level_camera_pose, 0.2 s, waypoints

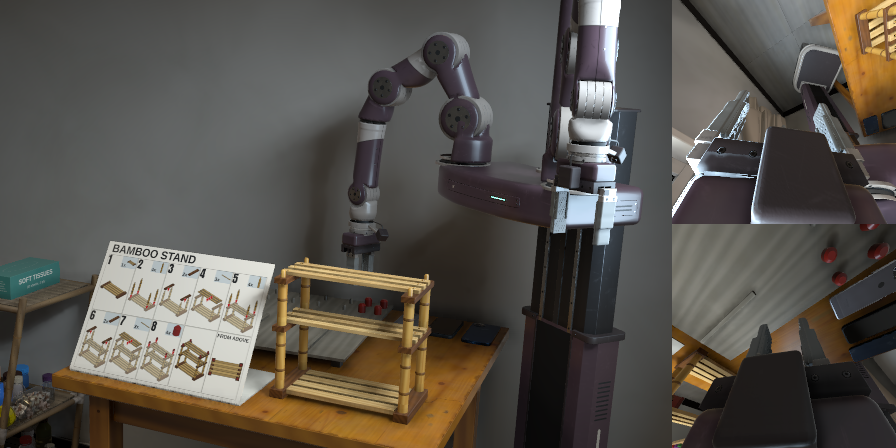R 85 546 2057, 0 100 -2, 71 2 70, 41. L 432 269 1395, 0 100 -1, -45 0 89, 94. Base. Camera 695, 1 19 98, 100 -5 0
R521636764500600498571502570041 L608567599500600499455500589094 B500500500

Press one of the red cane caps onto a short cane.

R523650786500600499570501571041 L608567599500600500455500590094
